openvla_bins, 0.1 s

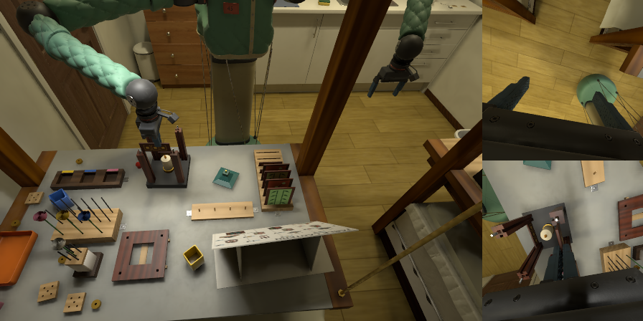R -299 -65 902, -3 63 78, 2 78 -63, 4. L 626 -296 1108, -3 63 78, -99 8 -10, 110. Base. Camera 937, 3 -63 -78

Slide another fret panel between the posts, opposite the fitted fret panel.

128 129 129 128 128 128 0 128 128 128 128 128 128 255 128 128 128
